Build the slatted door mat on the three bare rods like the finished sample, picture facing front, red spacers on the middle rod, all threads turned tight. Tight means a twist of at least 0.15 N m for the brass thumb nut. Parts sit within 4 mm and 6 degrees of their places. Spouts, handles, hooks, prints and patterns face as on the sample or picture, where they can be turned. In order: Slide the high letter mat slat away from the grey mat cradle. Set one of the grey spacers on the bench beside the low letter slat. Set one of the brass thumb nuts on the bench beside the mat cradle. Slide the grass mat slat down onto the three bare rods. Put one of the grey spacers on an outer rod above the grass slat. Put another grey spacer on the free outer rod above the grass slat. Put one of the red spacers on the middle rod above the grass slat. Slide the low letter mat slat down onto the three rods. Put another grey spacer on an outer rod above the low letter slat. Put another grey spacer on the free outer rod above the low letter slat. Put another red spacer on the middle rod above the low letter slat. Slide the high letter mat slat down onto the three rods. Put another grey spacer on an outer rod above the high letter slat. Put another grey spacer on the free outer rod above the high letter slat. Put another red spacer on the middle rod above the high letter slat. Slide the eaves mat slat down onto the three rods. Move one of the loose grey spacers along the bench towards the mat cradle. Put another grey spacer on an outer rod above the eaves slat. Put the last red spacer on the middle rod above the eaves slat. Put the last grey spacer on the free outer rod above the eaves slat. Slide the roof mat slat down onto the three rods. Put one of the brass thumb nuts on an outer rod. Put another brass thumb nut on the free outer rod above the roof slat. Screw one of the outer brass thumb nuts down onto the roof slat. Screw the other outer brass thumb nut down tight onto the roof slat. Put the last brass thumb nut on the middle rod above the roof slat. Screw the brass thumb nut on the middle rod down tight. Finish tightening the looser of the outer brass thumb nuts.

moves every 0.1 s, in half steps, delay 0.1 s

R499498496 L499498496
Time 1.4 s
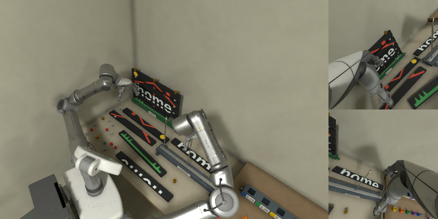C543 R545730440500600500584500555104t509490633i525612635m507613635r489613631e560703349 L454735534500600500416500445104t509510633i525388635m506387635r489387631e365741513

R499494496 L499494496
R499486496e500488502 L499484496e500484500
R499472496e500474502 L499470496e500472500
R499458496e500462502 L499456496e500458500
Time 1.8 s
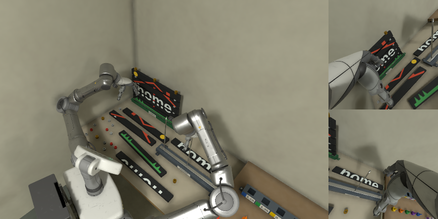C543 R545727440500600500584500555104t509490633i525612635m507613635r489613631e560700349 L454732534500600500416500445104t509510633i525388635m506387635r489387631e365738513

R499448496e499456504 L499448496e500448500
R500444498e499454504 L500444498e500444498
R500452498e499456504 L500450498e500450500
R499454496e500458502 L499452496e500454500
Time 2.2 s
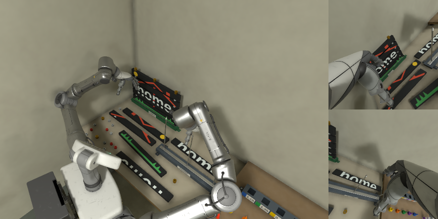C543 R545716440500600500584500555104t509490633i525612635m507613635r489613631e560690350 L454721534500600500416500445104t509510633i525388635m506387635r489387631e365727513

R499454496e500458502 L499454496e500454500
R499456496e500458502 L497456497e500456500
R499456496e500458502 L497456497e500458500
R499454496e500458502 L499454496e500454500
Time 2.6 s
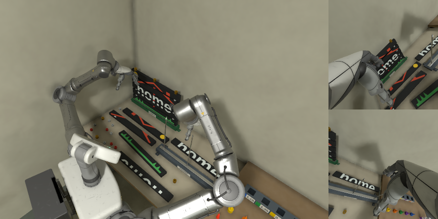C543 R545706440500600500584500555104t509490633i525612635m507613635r489613631e560681349 L454711534500600500416500445104t509510633i525388635m506387635r489387631e365719513

R499456496e501460504 L499456496e500456500
R499456496e501460504 L499456496e500456500
R499456496e501460504 L499456496e500456500
R500458498e500460502 L499458496e500456500
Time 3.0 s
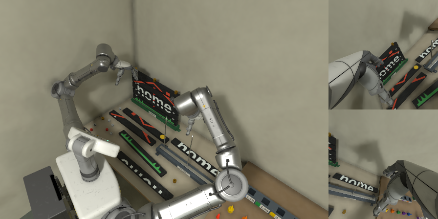C543 R545698440500600500584500555104t509490633i525612635m507613635r489613631e560672350 L454703534500600500416500445104t509510633i525388635m506387635r489387631e365709513

R500468498e502464502 L499466496e500466500
R499480496e504476501 L500478498e500478502
hold
hold
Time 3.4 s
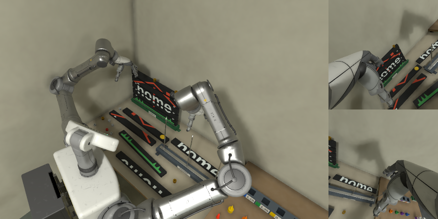C543 R545694440500600500584500555104t509490633i525612635m507613635r489613631e560666349 L454699534500600500416500445104t509510633i525388635m506387635r489387631e365705513

hold
hold
hold
B500496503
B500485512
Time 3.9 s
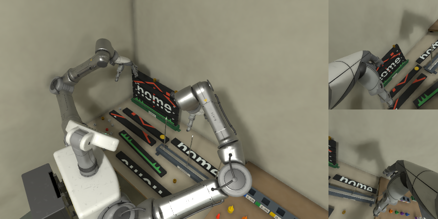C543 R545694440500600500584500555104t509490633i525612635m507613635r489613631e560666349 L454699534500600500416500445104t509510633i525388635m506387635r489387631e365705513

B500472522
B500466526
B500472521
B499485512
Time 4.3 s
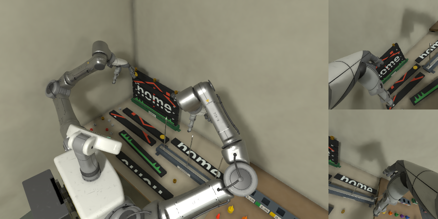C543 R548694437500600500580500560104t509490633i525612635m507613635r489613631e568666348 L450698525500600500420500440104t509510633i525388635m506387635r489387631e362704499

B499493513
B498493527
B497487545
L498494490 B496481558
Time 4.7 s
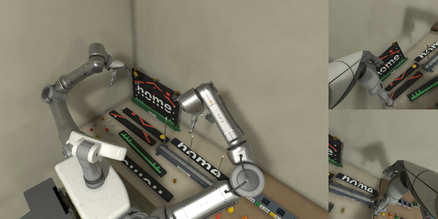C543 R542694444500600499575500566104t509490633i525612635m507613635r489613631e570666355 L438700524500600499425499434104t509510633i525388635m506387635r489387631e354705490

B496477564
B496477565
B496479559
B497484547
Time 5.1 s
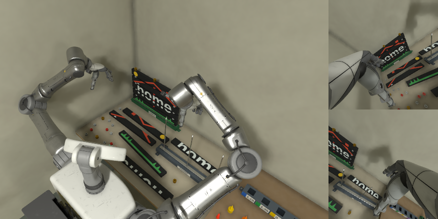C543 R532693451500600500563500578104t509490633i525612635m507613635r489613631e573666372 L416698513500600500437500423104t509510633i525388635m506387635r489387631e335705465

B498490532
hold
hold
hold
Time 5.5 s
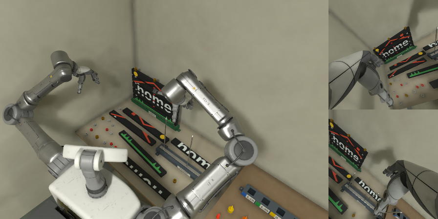C543 R525694456500600500557500582104t509490633i525612635m507613635r489613631e572666378 L405699509500600500443500418104t509510633i525388635m506387635r489387631e331705457

hold
hold
hold
hold
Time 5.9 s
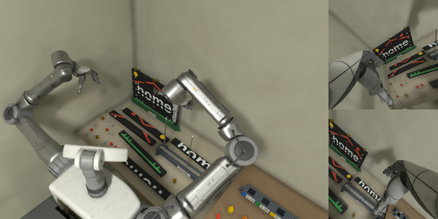C543 R526694456500600500557500582104t509490633i525612635m507613635r489613631e573666377 L405699509500600500443500418104t509510633i525388635m506387635r489387631e331705457

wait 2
R499500496500500502500
R497504497502502508500
R491508498502504516500
R487512497501506524500
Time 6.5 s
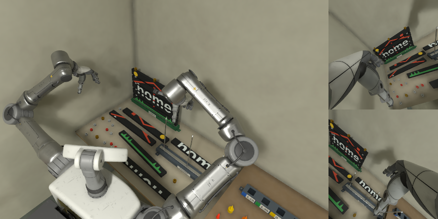C543 R525694456496600500558502582104t509490633i525612635m507613635r489613631e574668377 L405699509500600500443500418104t509510633i525388635m506387635r489387631e331705457

R483516498501506531500
R479520497501510539500
R477518497501514547500
R474516496500516555500
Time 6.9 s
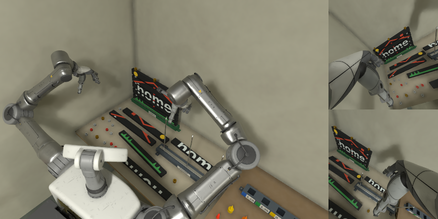C543 R519698456468595502561519577104t509490633i525612635m507613635r489613631e577676377 L405699509500600500443500418104t509510633i525388635m506387635r489387631e331705457

R474510494498520564500
R476506493494524571500
R476496495490530580500
R471484500490534591500
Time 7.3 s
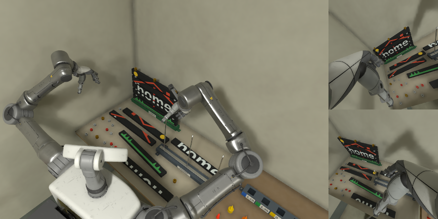C543 R512699456432573507558547567104t509490633i525612635m507613635r489613631e584691375 L405699509500600500443500418104t509510633i525388635m506387635r489387631e331705457

R459470509493532594500e521580485
R443458521496526591500e511560493
R434450525500520582500e503546503
R432446526503518575500e496538511
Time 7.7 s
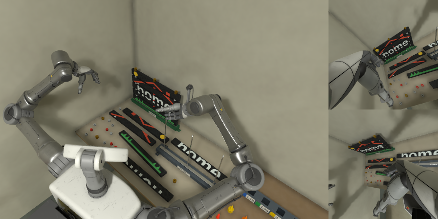C543 R500689461404513524524581554104t509490633i525612635m507613635r489613631e586703373 L405699509500600500443500418104t509510633i525388635m506387635r489387631e331705457

R436440525501518576500e496530511
R450436522496516581500e496530511
R463436519493516584500e496528511
R480440519489516587500e495528513
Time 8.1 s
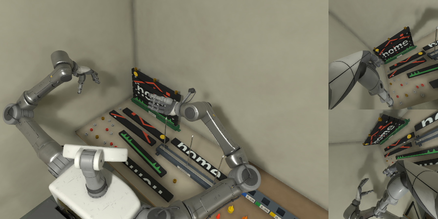C543 R490675466412467534488585551104t509490633i525612635m507613635r489613631e585709376 L405699509500600500443500418104t509510633i525388635m506387635r489387631e331705457

R496444519486516589500e493530514
R513452520480516593500e491530516
R529460520477514596500
R552460523467512606500
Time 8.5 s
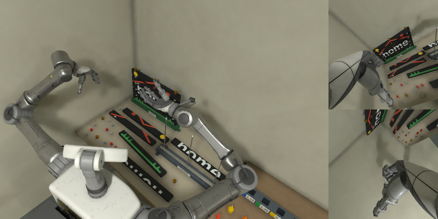C543 R492663472452428550443569545104t509490633i525612635m507613635r489613631e584714378 L405699509500600500443500418104t509510633i525388635m506387635r489387631e331705457

R578460527454508621500
R591466528441500626500
R589480529436494623500
R579498529437494617500
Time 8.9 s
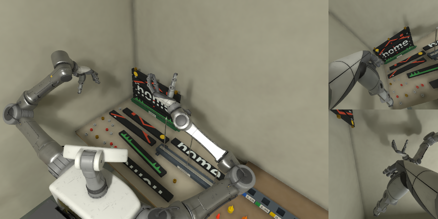C543 R511656480516439578406515531104t509490633i525612635m507613635r489613631e584712377 L405699509500600500443500418104t509510633i525388635m506387635r489387631e331705457

R565518526437498611500
R552538521438500606500e502472498
R540554511439504600500e503472495
R527562502439506594500e501472496
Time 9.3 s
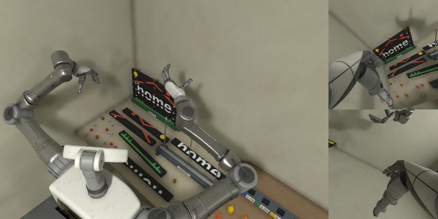C543 R526666487539512591422452539104t509490633i525612635m507613635r489613631e585707376 L405699509500600500443500418104t509510633i525388635m506387635r489387631e331705457

R516570490440510588500e501476496
R510574479440514579500e503476493
R508576472442518571500e501476494
R508574461444522562500
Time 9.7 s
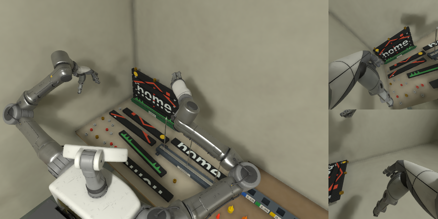C543 R528682484525562574456439566104t509490633i525612635m507613635r489613631e586703375 L405699509500600500443500418104t509510633i525388635m506387635r489387631e331705457

R510570453447524555500
R508564447450522548500
R508558445452522540500
R505552443456522533500
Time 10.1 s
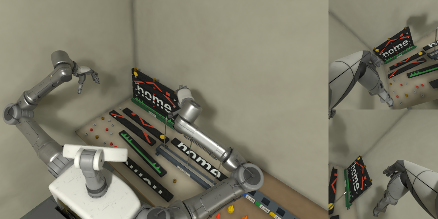C543 R529699474504590543490458590104t509490633i525612635m507613635r489613631e587701371 L405699509500600500443500418104t509510633i525388635m506387635r489387631e331705457

R502544444461520527500
R501538449464516523500
R501530452470514519500
R501524459474512514500
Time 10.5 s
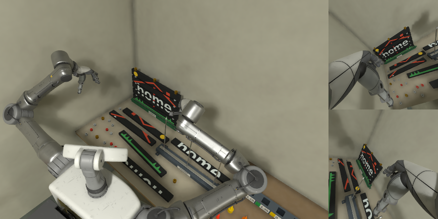C543 R529709462490598517509484598104t509490633i525612635m507613635r489613631e589700368 L405699509500600500443500418104t509510633i525388635m506387635r489387631e331705457

R500518465480510511500
R498512472483508508500
R499506480489504505500
R500502490494502501500
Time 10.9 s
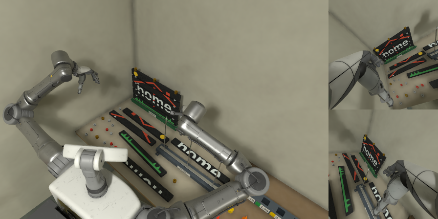C543 R528713455483598503517499599104t509490633i525612635m507613635r489613631e589699367 L405699509500600500443500418104t509510633i525388635m506387635r489387631e331705457

hold
hold
R501498496
hold
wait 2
